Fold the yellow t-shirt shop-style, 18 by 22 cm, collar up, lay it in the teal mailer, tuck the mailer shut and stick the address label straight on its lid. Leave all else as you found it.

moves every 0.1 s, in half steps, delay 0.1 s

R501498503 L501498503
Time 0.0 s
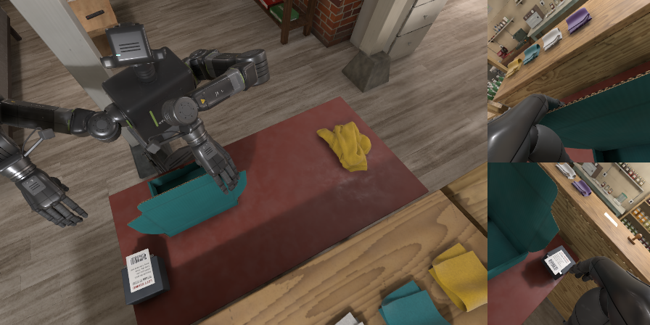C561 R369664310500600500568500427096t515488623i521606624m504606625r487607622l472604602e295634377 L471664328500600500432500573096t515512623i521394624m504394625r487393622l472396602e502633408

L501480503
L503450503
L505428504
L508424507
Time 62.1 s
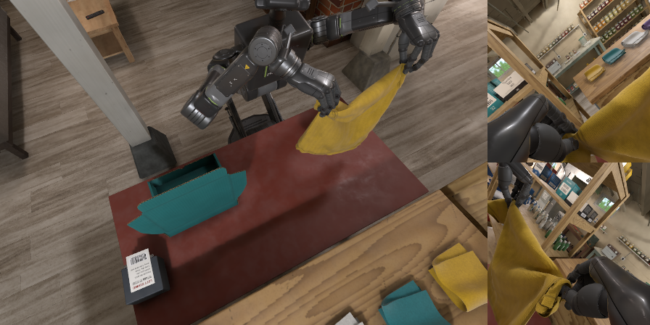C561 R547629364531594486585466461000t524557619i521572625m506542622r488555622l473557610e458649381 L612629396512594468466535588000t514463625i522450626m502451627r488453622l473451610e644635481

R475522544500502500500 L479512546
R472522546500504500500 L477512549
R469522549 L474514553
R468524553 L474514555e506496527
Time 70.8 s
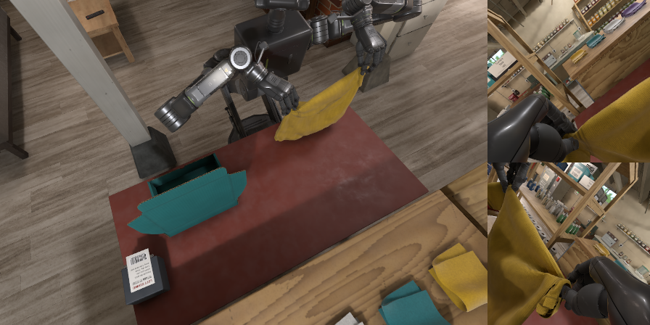C561 R530664391527595484582469452000t524557619i521572625m506542622r488555622l473557610e431664389 L599656423511595470466532589000t514463625i522450626m502451627r488453622l473451610e651643496

R522548459501502503500e499522497 L525552449502500501500
R523548455501504503500 L526552447501500503500
R524548453501504503500 L526552447501500503500e504524489
R524550451501504503500 L529554444504500501500e506526483
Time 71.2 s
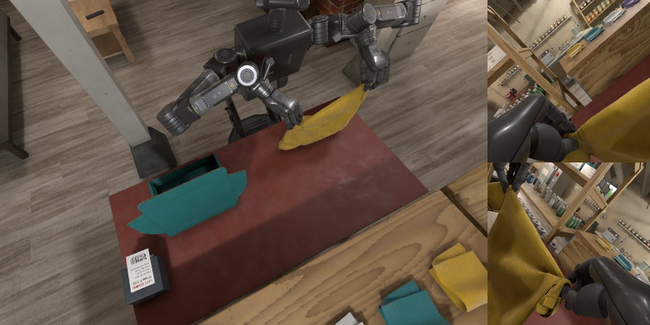C561 R534674382525596485582470450000t524557619i521572625m506542622r488555622l473557610e432670388 L604668412510596472466530589000t514463625i522450626m502451627r488453622l473451610e653650493

R525548449501504503500 L529554442e500526481
R526548445501504503500 L531554438502500501500
R526546445499504502500 L531552438502500501500
R526548445499504502500 L531552438
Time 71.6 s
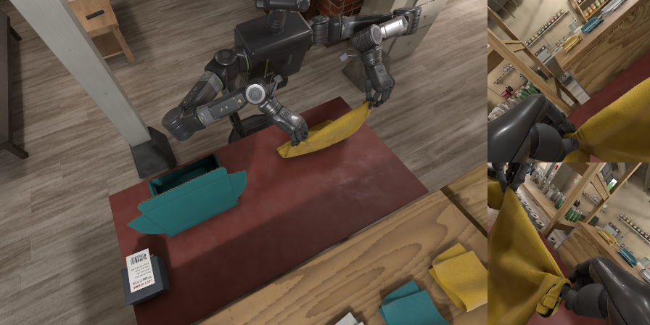C561 R539684371523596486581473448000t524557619i521572625m506542622r488555622l473557610e436675386 L610679400510596475466527590000t514463625i522450626m502451627r488453622l473451610e653656488

R528548446501504503500 L531552438502500501500
R529546444501506503500 L531552438501500503500
R528544446501506503500 L531552438503500503500
R526542445501506503500e528514490 L530548440e492518468
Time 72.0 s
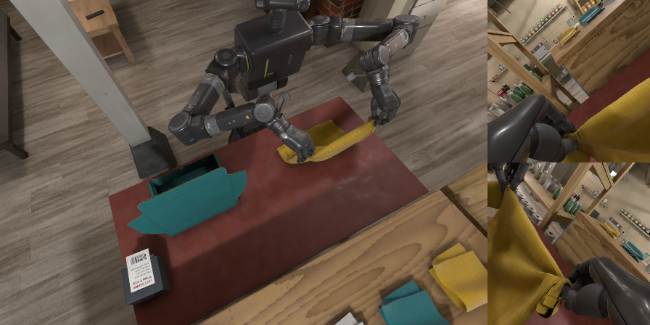C561 R545694360521597486580475445000t524557619i521572625m506542622r488555622l473557610e441680384 L616689388509597477465525591000t514463625i522450626m502451627r488453622l473451610e653661483

R526542447501506503500 L529546442502498501500
R525540449501506503500 L529544444502498501500
R525540449501508503500 L529544444502500501500
R525536449501508503500 L527542444502500501500
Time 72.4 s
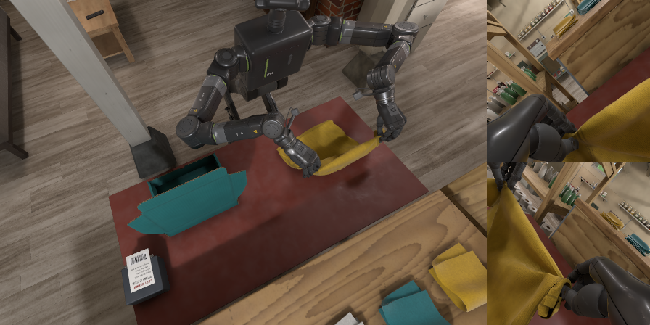C561 R550702350518597487578478442000t524557619i521572625m506542622r488555622l473557610e447682382 L622699377508598479465522591000t514463625i522450626m502451627r488453622l473451610e651665476

R525532449501506503500 L526540445502500501500
R524530453501506503500 L526536447502500501500
R524528453501506503500 L525534449502500501500e482512465
R523526455501506503500 L525532449502500501500e480510460
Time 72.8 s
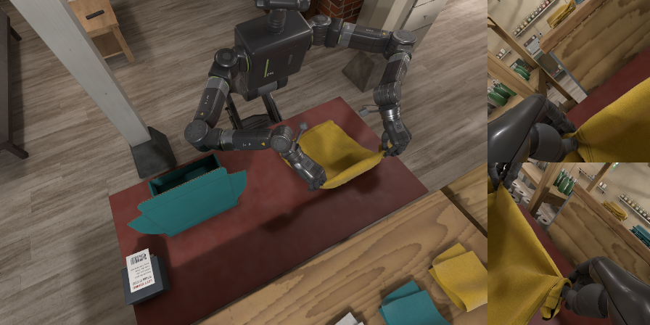C561 R555709340516598488576480438000t524557619i521572625m506542622r488555622l473557610e455685380 L627707366507598481465520591000t514463625i522450626m502451627r488453622l473451610e648668469

R523524455501506503500 L524530451502500501500e479510462
R521522456501506503500 L524530453502500501500
R520518458501506503500 L521524456502500501500
R513512473 L514516471
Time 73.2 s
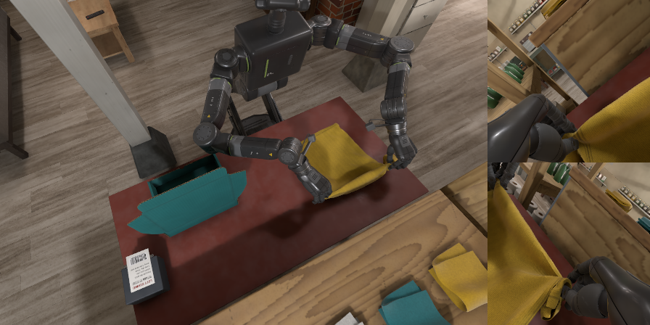C561 R559714331513598489574482435000t524557619i521572625m506542622r488555622l473557610e462686378 L632713356506598483465518592000t514463625i522450626m502451627r488453622l473451610e643670462

hold
hold
hold
hold
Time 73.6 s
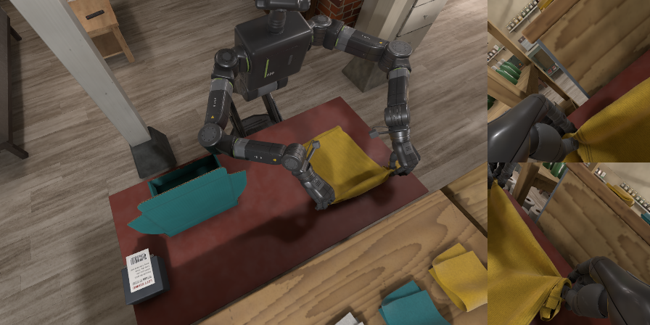C561 R560716329513599489574483434000t524557619i521572625m506542622r488555622l473557610e464686378 L633715353506598484465517592000t514463625i522450626m502451627r488453622l473451610e643671461

hold
hold
R500498500 L502498501
hold
hold
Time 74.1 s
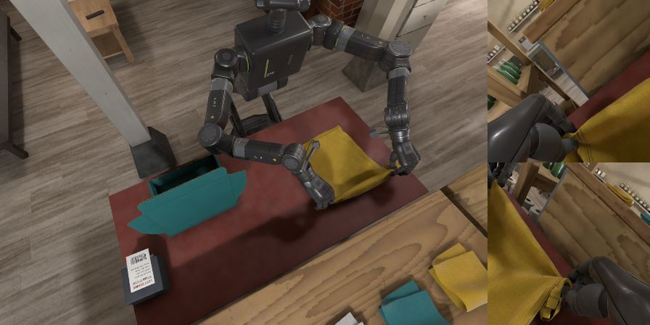C561 R560716328513599489574483434000t524557619i521572625m506542622r488555622l473557610e464686378 L633715353506598484465518592000t514463625i522450626m502451627r488453622l473451610e643671461

R499496502
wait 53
R499504504501502503500 L499504504502500501500
R498508506503502503500 L498510506506500502500
R499514508504500506500 L496516507508500502500
R499514510504500506500 L495516509508500502500
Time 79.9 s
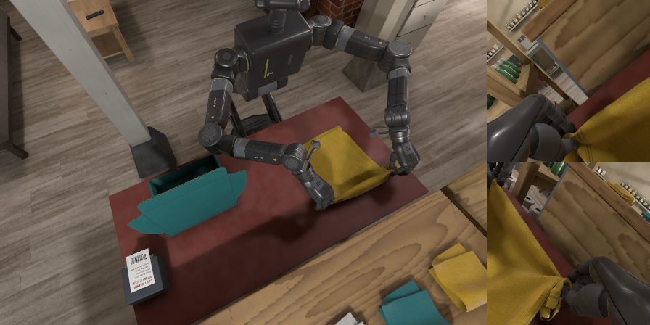C561 R560717329511599490573485434000t524557619i521572625m506542622r488555622l473557610e464686378 L633717354506599486464515592000t514463625i522450626m502451627r488453622l473451610e642672460

R498516512506500506500 L494516511508500502500
R496514513506500506500 L494516513507500504500
R495516515506500506500 L494516513507500504500
R495516515504500506500e503496499 L493518515508500502500
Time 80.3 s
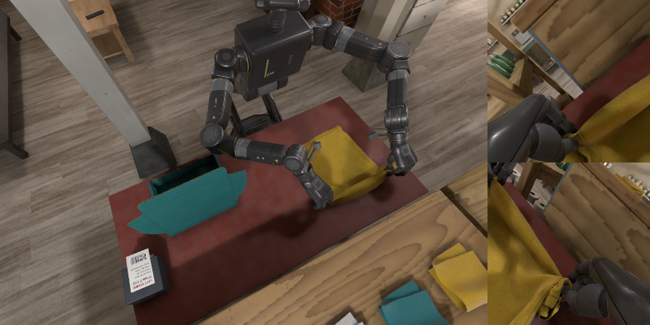C561 R560720331507600494574491433000t524557619i521572625m506542622r488555622l473557610e465687378 L632720356503600491464510593000t514463625i522450626m502451627r488453622l473451610e642673460

R494516517504500506500 L493516515508500502500
R492514516504500506500 L491516516508500502500
R492514518506500506500 L491514516508500502500
R492514518504500506500 L488514517508500502500
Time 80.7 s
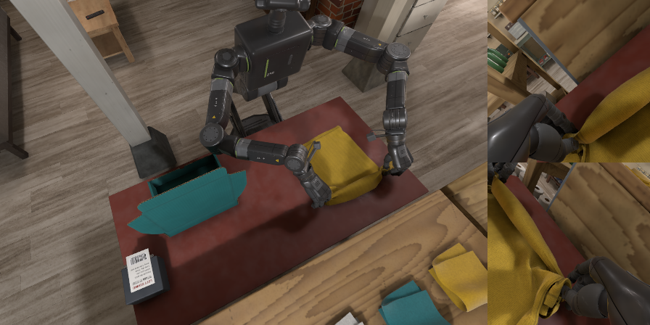C561 R559724334503600497574495433000t524557619i521572625m506542622r488555622l473557610e465687378 L631724358502600496464505593000t514463625i522450626m502451627r488453622l473451610e642674460

R494512519504500506500 L491512516506500502500
R492512518 L491510516506500502500
R496506513503500503500 L494506511
hold
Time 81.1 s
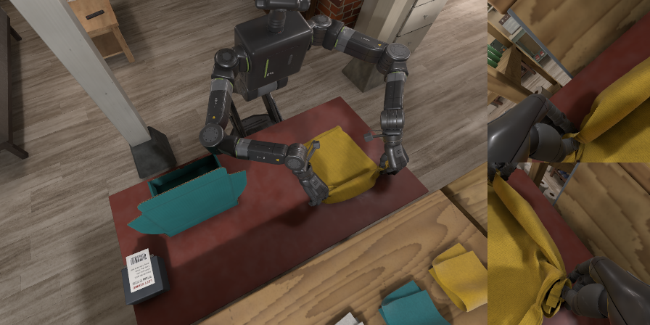C561 R557726337500600500574499433000t524557619i521572625m506542622r488555622l473557610e464687379 L629726361500600500464500593000t514463625i522450626m502451627r488453622l473451610e642674461

hold
hold
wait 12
Rt496517489i499484496m499496498 Lt506462481
Rt494505496i499489497m498505501r500505500l499505500 Lt504474489i498510496m502504497r499492501l498494501
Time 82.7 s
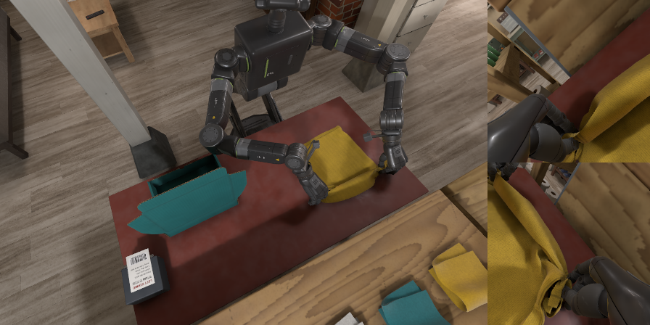C561 R557726338500600500574500433000t524557619i521572625m506542622r488555622l473557610e464687378 L629727361500600500464500593000t514463625i522450626m502451627r488453622l473451610e642674461

Rt492479504i500499499m499520503r500511500l499512501 Lt502500497i499489500m501487499r498480501l497480501
Rt492463505i501505500m500531504r500521500l498519500 Lt501519499i500474500m501478499r499475500l499472500
Rt494463505i501507501m499534503l500516500 Lt501525500i499474499m501478499r500480499l501476499
Rt497471502i500509501m499521500r500512499l501512499 Li500480498m502486499r502490499
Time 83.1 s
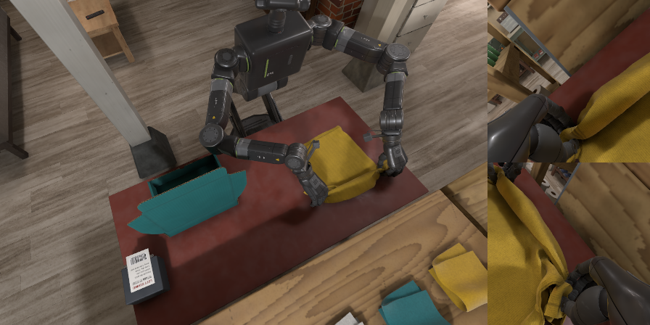C561 R557727338500600500574500433030t515527624i521575625m505569626r487574622l471575610e464687378 L629727361500600500464500593030t515476624i521429626m503432625r486429622l471425610e642674461

Rt499488500i500503500 Lt500509500i500492499m501490500r501492499l502494499
Rm500502500r500502500 Lt500501500i500499500
hold
Rm500499500 Lr500499500
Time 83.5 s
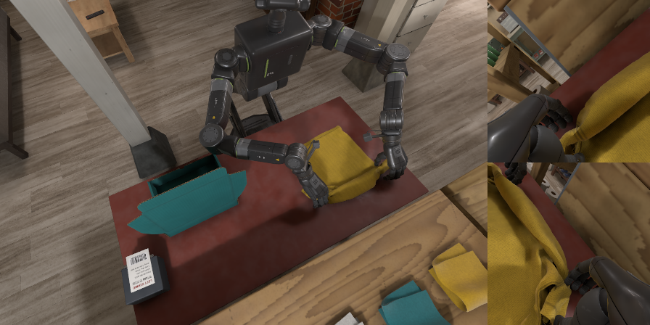C561 R557727338500600500574500433048t514515624i521578625m504579625r487578622l472580609e464687378 L629727361500600500464500593048t515485624i521422625m504422625r487422621l473420609e642674461

Rm500499500
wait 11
R497476501 L501474504e500484500
R496454501 L503450505e501472503
R493436502 L504432508
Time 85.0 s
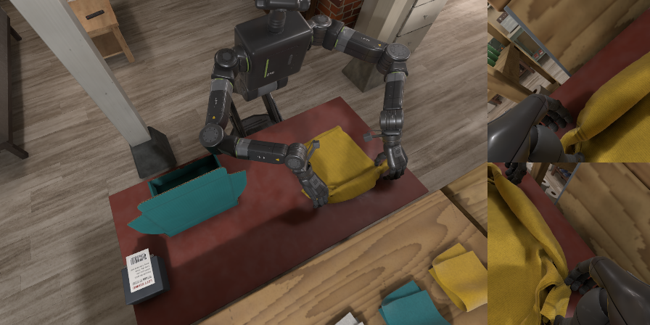C561 R557724337500600500574500433047t514515624i521578625m504578625r487578622l472580609e464685378 L629724362500600500464500593047t515485625i521422625m504422625r487422621l473420609e643672461

R491438503 L505434510
R491438503 L507434511
R491438503500502500500 L506434513500502500500
R487436506500506500500 L505434516
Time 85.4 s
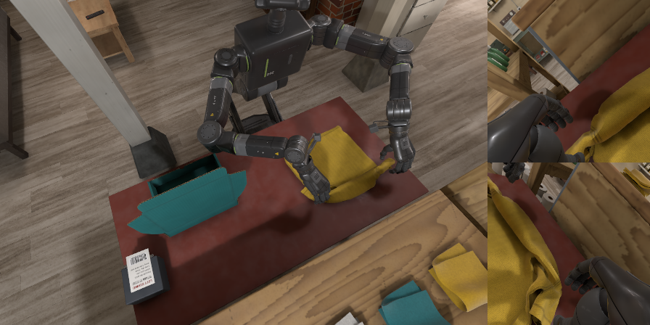C561 R556714338500600500574500433047t514515624i521578625m504578625r487578622l472580609e464682378 L630713363500600500464500593047t515485625i521422625m504422625r487422621l473420609e643668462

R484434510500508500500 L503432522500504500500
R480430515500508500500 L503430530e510468520
R477430518500508500500 L500428538500504500500e512466527
R475432524500508500500 L500430544
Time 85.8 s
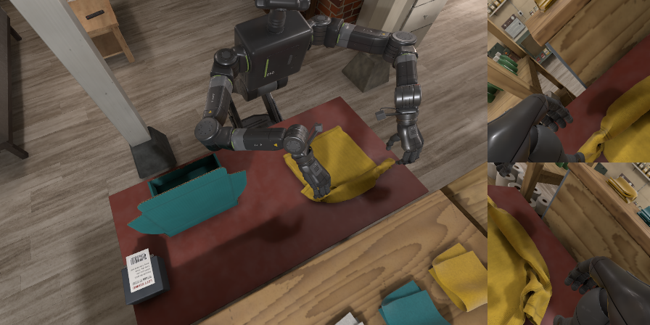C561 R553701339500600500571500430047t514515624i521578625m504578625r487578622l472580609e462676377 L631699367500600500466500594047t515485625i521422625m504422625r487422621l473420609e646661467

R472430527500508500500e485464501 L498430550500504500500
R470432532500508500500e482464503 L497434556
R465434535500508500500 L493434561500504500500
R466438539500508500500 L491438565
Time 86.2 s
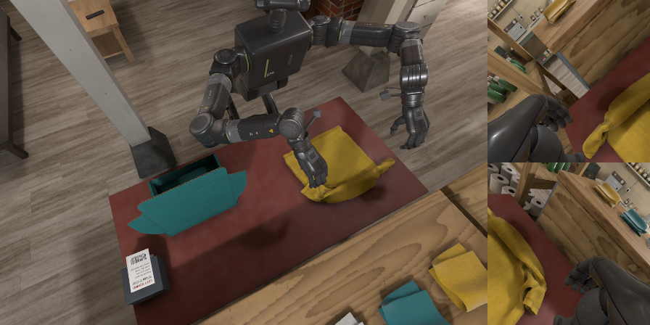C561 R547688344500600500567500426047t514515624i521578625m504578625r487578622l472580609e459669378 L631687377500600499468501595047t515485625i521422625m504422625r487422621l473420609e649656474

R464442541500508500500 L493442567502504501500
R465444543500508500500 L492446569
R462448544502506501500 L492452571502504501500
R463452543501506503500 L490456570
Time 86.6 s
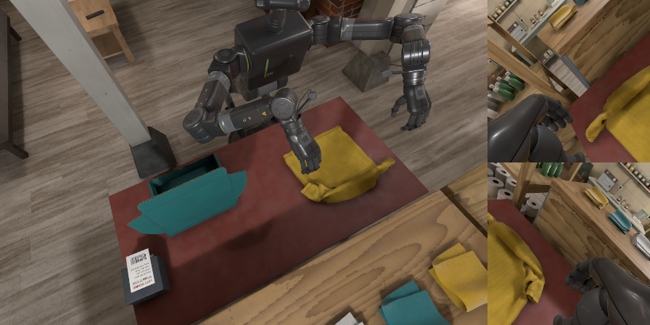C561 R541678351501600500563499423047t514515624i521578625m504578625r487578622l472580609e455666379 L630677388500600500470500595047t515485625i521422625m504422625r487422621l473420609e651654481

R462456544501506503500 L490458570500504500500e512488548
R462458544500506500500 L490462570e507488549
R465462541500506500500 L491468566e506488546
R476474528 L491478546
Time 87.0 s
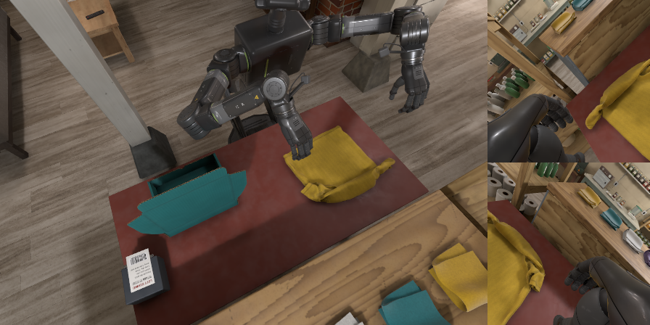C561 R534669360500600500560500420047t514515624i521578625m504578625r487578622l472580609e450661380 L628669403500600499472501596047t515485625i521422625m504422625r487422621l473420609e653651493

hold
hold
R500498500
hold
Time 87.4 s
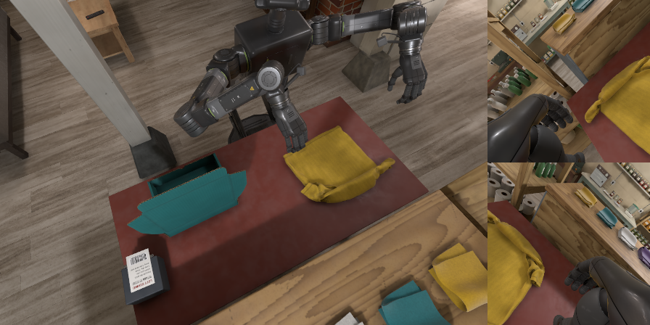C561 R532667362500600500559500419047t514515624i521578625m504578625r487578622l472580609e450660381 L627667406500600500472500596047t515485625i521422625m504422625r487422621l473420609e653651494

hold
L499496504
R499496504 L499496504
hold
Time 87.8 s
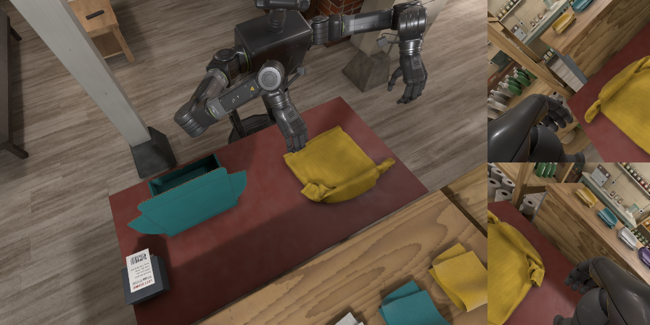C561 R532667363500600500559500419047t514515624i521578625m504578625r487578622l472580609e450660381 L627667407500600500472500596047t515485625i521422625m504422625r487422621l473420609e653651495

L497496503
R497498503
hold
hold
R499500502 L500500500
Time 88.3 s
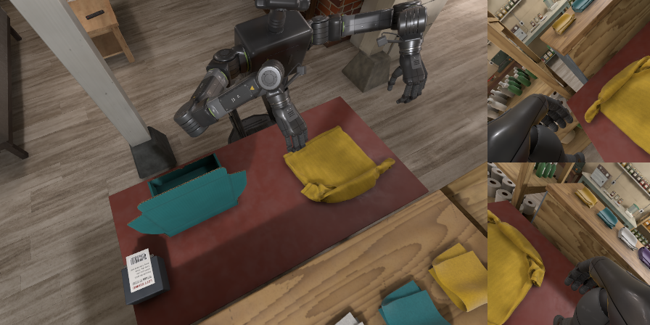C561 R531667363500600500559500419047t514515624i521578625m504578625r487578622l472580609e450660381 L627667407500600500472500596047t515485625i521422625m504422625r487422621l473420609e653650495

Re492494504
hold
R497498501e491488508 Le498490506
Re491490508 Le499488508
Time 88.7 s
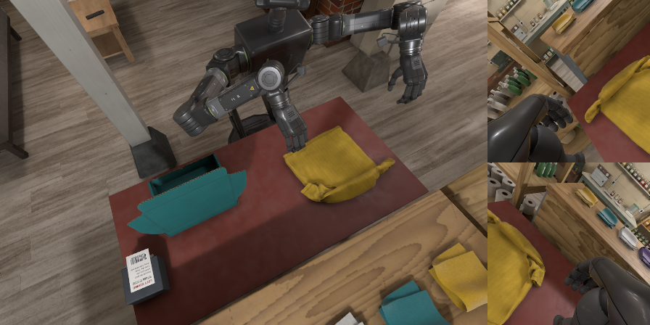C561 R531667363500600500559500419047t514515624i521578625m504578625r487578622l472580609e449658381 L627667407500600500472500596047t515485625i521422625m504422625r487422621l473420609e653650495

Re490484511 L497500501e498480512
Re488482511 Le498478512
R500500500e487480513 Le498474512
Re487478513 Le498472514
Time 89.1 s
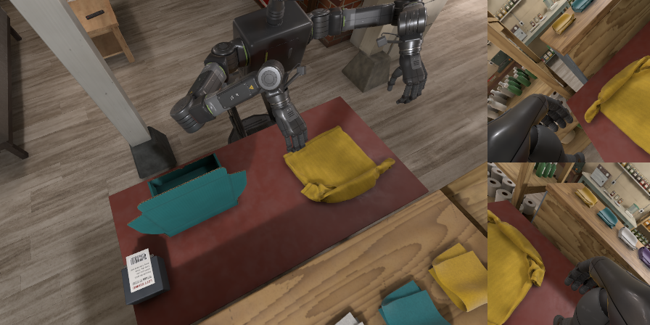C561 R531667363500600500559500419047t514515624i521578625m504578625r487578622l472580609e447656383 L627667407500600500472500596047t515485625i521422625m504422625r487422621l473420609e653646497

Re487474515 Le496468513
Re487474515 Le498468514
Re487472515 Le496468513
Re487472515 Le496468511
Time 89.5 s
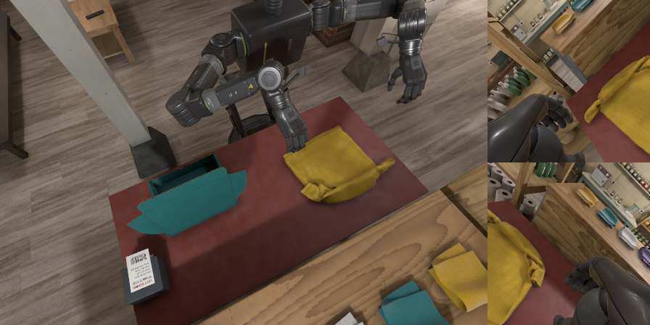C561 R532667363500600500559500419047t514515624i521578625m504578625r487578622l472580609e444650386 L627667407500600500472500596047t515485625i521422625m504422625r487422621l473420609e652639500

Re487470515 Le496466511
Re487470515 L499498502e496466511
Re487468515 Le496464511
R497498503e489468513 Le497464510
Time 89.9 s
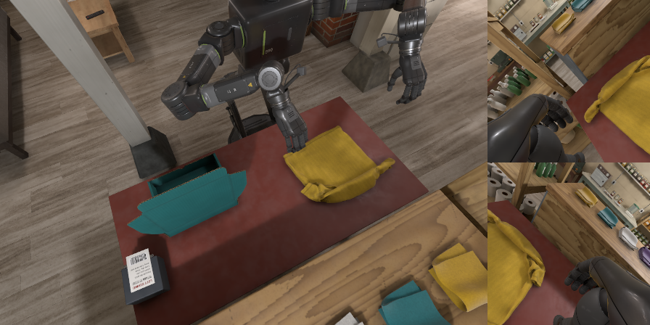C561 R532667363500600500559500419047t514515624i521578625m504578625r487578622l472580609e442644389 L627667407500600500472500596047t515485625i521422625m504422625r487422621l473420609e651633502

Re490470511 Le498466508
Re492472510 Le498468506
R499498502e493476508 L499498502e498474506
Re496478507 Le499476504
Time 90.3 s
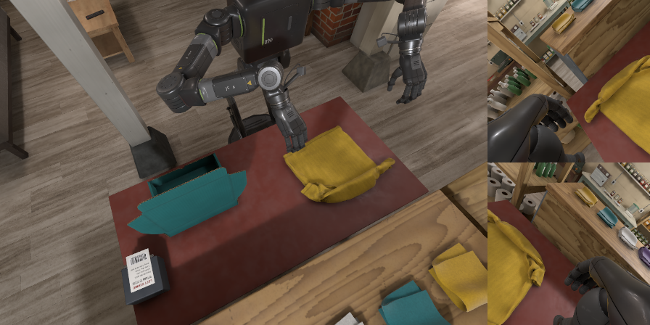C561 R531667363500600500559500419047t514515624i521578625m504578625r487578622l472580609e441639391 L627667407500600500472500596047t515485625i521422625m504422625r487422621l473420609e651628503

Re496482505 Le499480504
Re496484505 L497496503e499482504
R499494502 Le499486502
R499494502 L497494501
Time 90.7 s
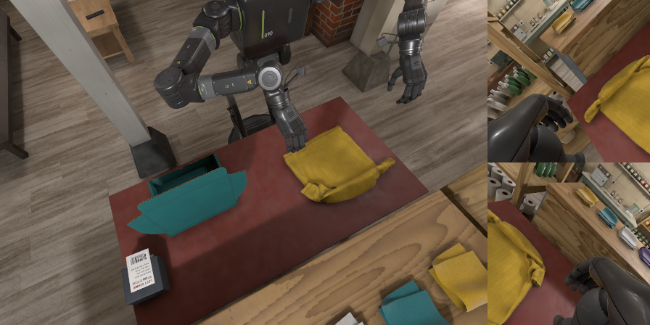C561 R531667363500600500559500419047t514515624i521578625m504578625r487578622l472580609e440635392 L627667407500600500472500596047t515485625i521422625m504422625r487422621l473420609e651623504

L499498502
hold
hold
hold
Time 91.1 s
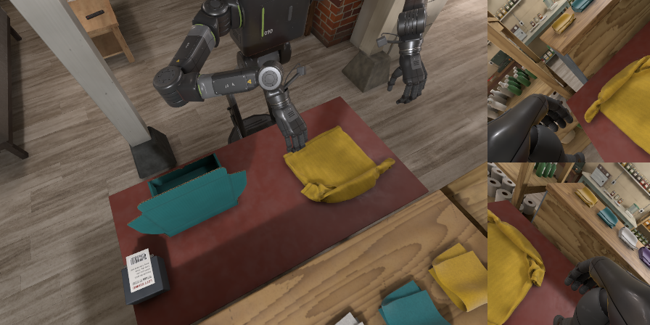C561 R531667363500600500559500419047t514515624i521578625m504578625r487578622l472580609e440635392 L627667407500600500472500596047t515485625i521422625m504422625r487422621l473420609e651623504

hold
R500514513500498500500 L483512507500504500500
R501532521500496500500 L468528513
R503546528500494500500 L458540518500506500500
R504546527500494500500 L459540516500506500500
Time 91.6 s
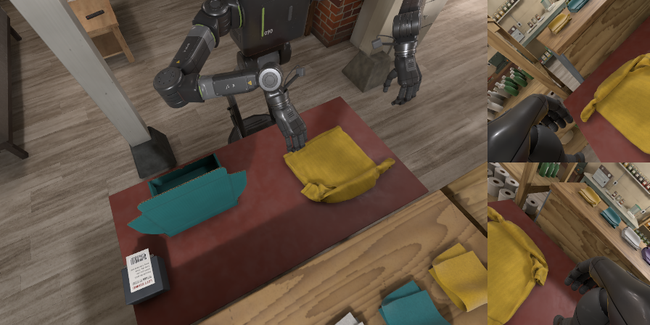C561 R532672366500600500561500420047t514515624i521578625m504578625r487578622l472580609e439637393 L622671408500600500474500597047t515485625i521422625m504422625r487422621l473420609e651624504

R503548528500494500500 L459546516500506500500
R503552528500494500500 L457548515499506502500
R506554527499494497500e496520507 L457552515499506502500e500516494
R506558527500494500500e496520505 L457554515500508500500
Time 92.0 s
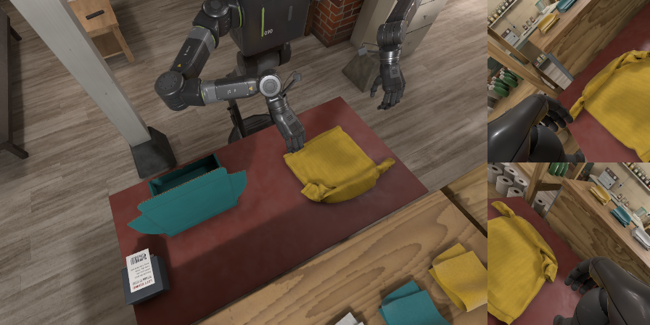C561 R533682371500600500564500423047t514515624i521578625m504578625r487578622l472580609e438642394 L615681411500600500478500598047t515485625i521422625m504422625r487422621l473420609e651628503

R505560529500494500500 L457558515500508500500
R505564529500492500500 L457562515500508500500
R506564525500492500500 L458564514500506500500
R508566526500492500500 L458564512500508500500
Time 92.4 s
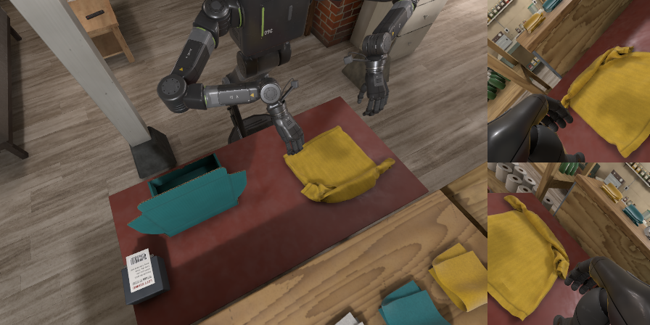C561 R534693375500600500567500426047t514515624i521578625m504578625r487578622l472580609e438645394 L608691413500600500483500598047t515485625i521422625m504422625r487422621l473420609e650631501

R509566524500494500500 L461566508500508500500
R508564521501494498500 L466566508500508500500e493530483
R508564520501492498500 L466566508500506500500
R507562517 L470562507500506500500
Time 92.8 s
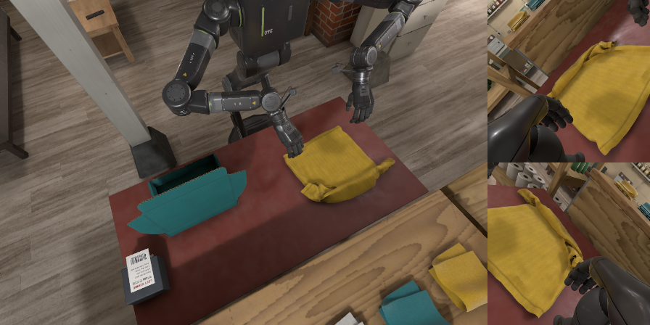C561 R536707380500600500571500429047t514515624i521578625m504578625r487578622l472580609e439653396 L600706415500600500488500599047t515485625i521422625m504422625r487422621l473420609e649639497

R507560517498496499500 L469562505
R508558515e513526506 L474560502
R507554511 L479556501
R504552508500500500500 L487556502
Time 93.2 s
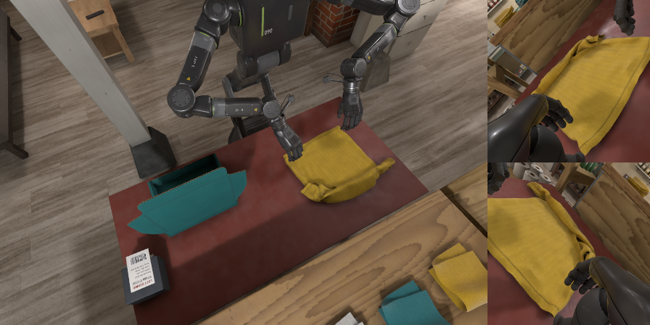C561 R538719382500600500572500431047t514515624i521578625m504578625r487578622l472580609e441658398 L595718415500600501490499599047t515485625i521422625m504422625r487422621l473420609e646647494

R501550504 L493554502
R501546504 L497552503
R499530502 L499532502
R499514502 L497514501
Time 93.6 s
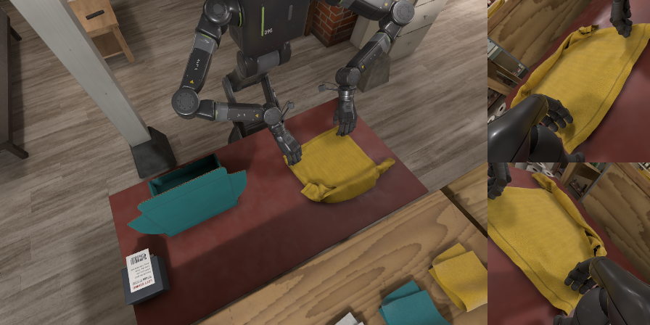C561 R538728383500600500572500431047t514515624i521578625m504578625r487578622l472580609e443663399 L594728415500600501490499599047t515485625i521422625m504422625r487422621l473420609e644653493

Le501496496
R499498502
hold
hold
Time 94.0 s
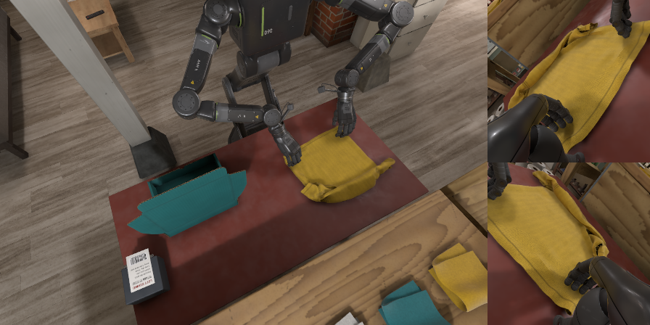C561 R538728383500600500572500431047t514515624i521578625m504578625r487578622l472580609e443663399 L594728415500600500490500599047t515485625i521422625m504422625r487422621l473420609e644652492

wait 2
R500498500 L502498501
R501498498
hold
L500498500
hold
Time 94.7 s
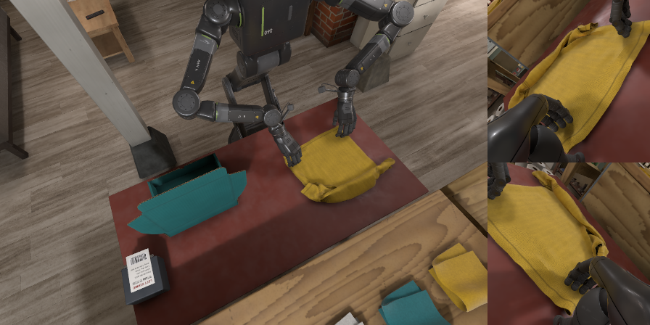C561 R538728382500600500572500431047t514515624i521578625m504578625r487578622l472580609e443663399 L594728415500600500490500599047t515485625i521422625m504422625r487422621l473420609e644652492

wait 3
R499500502t501505500i500495500m500495500r500495500l500496500 L499500502t500495500i500505500m500505500r500505500l500504500
R499502502
Rm500495500r500495500l500496500 Lt500495500m500505500r500505500l500504500
Rt500504500i500496500m500495500r500494500l500496500 L499500502t500495500i500505500m500505500r500505500l500504500
Ri500496500m500495500r500494500l500496500 Lm500505500r500505500l500504500
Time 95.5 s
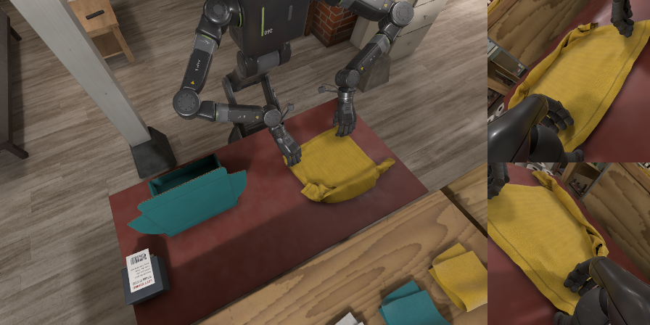C561 R538728382500600500572500431038t515520624i521573625m504573625r487573622l472576609e443663399 L594728415500600500490500599038t516480625i521427625m504427625r487427621l473424609e644652492

Rt500503500i500496500m500495500r500494500l500495500 Lt499496500i500504500m500505500r500505500l500504500
Rt500503500i500496500m500495500r500494500l500495500 Lt499495500i500505500m500505500r500505500l500505500
Rt500504500i500496500m500495500r500494500l500495500 Lt500495500m500505500r500505500l500505500
Ri500496500m500495500r500494500l500495500 Lt500495500i500505500m500505500r500505500l500505500
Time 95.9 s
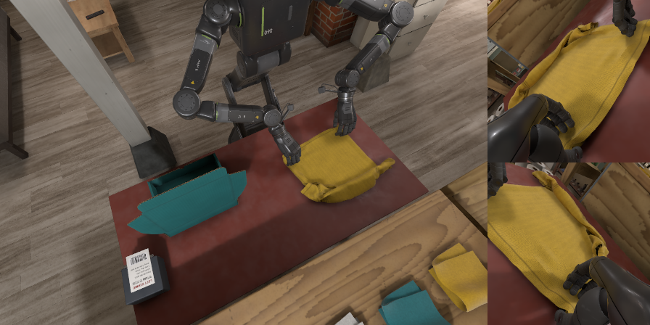C561 R538728382500600500572500431029t515523624i521569625m504567625r487566622l472570609e443663399 L594728415500600500490500599027t515475625i521433625m504433625r487433621l473429609e644652492

Rt500504500i500496500m500495500r500494500l500495500 Lt500495500i500505500m500505500r500505500l500505500
Rt500504500i500496500m500495500r500494500l500495500 Lt500495500i500505500m500506500r500505500l500505500
Rt500504500i500496500m500495500r500494500l500494500 Lt500495500i500505500m500506500r500505500l500505500
Rt500504500i500496500m500495500r500494500l500494500 Lt500495500i500505500m500506500r500505500l500505500
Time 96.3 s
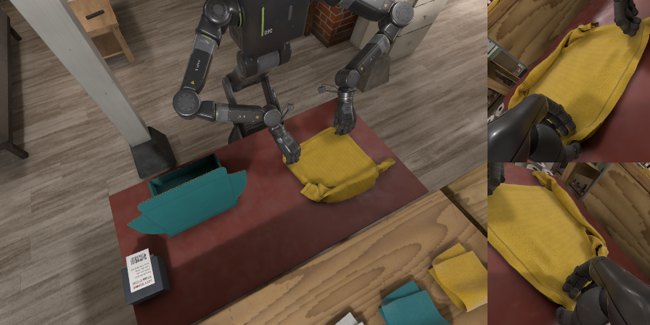C561 R538728382500600500572500431020t515528624i521564625m504561625r487558622l472564609e443663399 L594728415500600500490500599015t515469625i521438625m504439626r487439621l473435609e644652492

Rt500504500i500496500m500495500r500494500l500494500 Lt500495500i500505500m500506500r500505500l500505500
Rt500504500i500496500m500495500r500494499l501494500 Lt500495500i500505500m500506500r500505500l500505500
Rt500505500i500496500m500495500r500494499l501494500 Lt500494500i500506500m500506500r500505500l500505500
Rt500505500i500496500m500495500r500495500l500494500 Lt500494500i500506500m500506500r500505500l500505500
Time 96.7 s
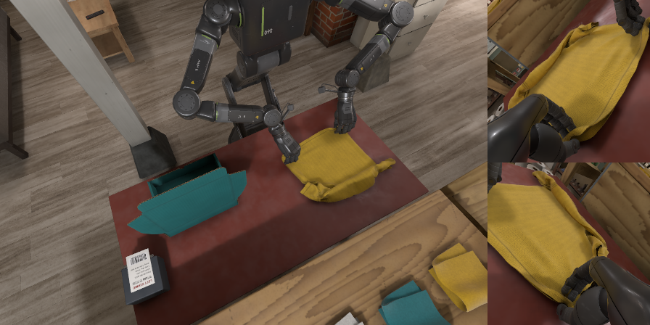C561 R538728382500600500572500431010t516532624i521559625m504555625r487551622l472557610e443663399 L594728415500600500490500599003t515463625i521444626m504446626r487445622l472442609e644652492

Rt499505500i500496500m500495500r500497500l500494500 Lt500494499i500506499m500507499r500505500l500505500
Rt499505500i500495500m500495500l500495500 Lt500491499i500507498r500505500l500505500
Rt500505500i500495500m500495500 Lt500489497m501504498r500504500l500506500
Rt500506500i500495500m500495500 Lt502475490i499513495m501507496
